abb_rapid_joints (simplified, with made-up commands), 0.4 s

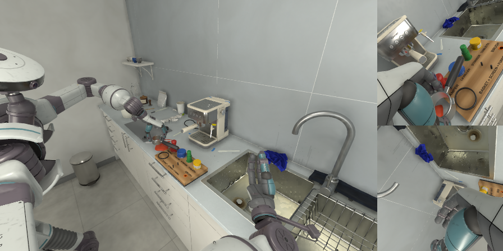R joints 115 91 -111 89 25 54 -117, 682 -590 324, 52 48 70, 47 53 -71, 36, tips 21 30 153, 34 86 155, 9 86 155. L joints 120 47 -103 124 61 -64 62, 627 63 139, -7 5 -100, -91 40 8, 53, tips 22 -22 153, 35 -96 155, 9 -96 153. Torso joints 486. Base. Camera 217 -811 696, 55 71 -45, 77 -63 -5
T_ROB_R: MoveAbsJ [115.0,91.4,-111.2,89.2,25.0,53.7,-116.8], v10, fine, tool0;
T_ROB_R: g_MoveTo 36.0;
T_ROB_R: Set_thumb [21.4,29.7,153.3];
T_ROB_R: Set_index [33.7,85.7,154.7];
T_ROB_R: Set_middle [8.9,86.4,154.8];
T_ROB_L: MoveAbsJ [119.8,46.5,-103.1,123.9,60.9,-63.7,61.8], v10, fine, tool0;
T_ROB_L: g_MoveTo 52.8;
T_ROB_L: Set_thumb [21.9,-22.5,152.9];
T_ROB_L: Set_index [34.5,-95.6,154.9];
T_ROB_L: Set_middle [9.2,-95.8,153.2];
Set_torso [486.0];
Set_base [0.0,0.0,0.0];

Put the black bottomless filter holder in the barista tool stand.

T_ROB_R: MoveAbsJ [115.0,91.5,-111.1,89.3,24.9,53.7,-116.8], v10, fine, tool0;
T_ROB_R: Set_thumb [21.3,29.6,153.3];
T_ROB_R: Set_middle [9.0,86.3,154.7];
T_ROB_L: MoveAbsJ [115.9,41.4,-104.7,118.7,63.1,-52.6,45.7], v200, fine, tool0;
T_ROB_L: g_MoveTo 38.1;
T_ROB_L: Set_thumb [25.2,-56.1,144.0];
T_ROB_L: Set_index [31.9,-73.2,150.4];
T_ROB_L: Set_middle [8.9,-83.6,150.3];
Set_base [0.0,0.1,0.0];
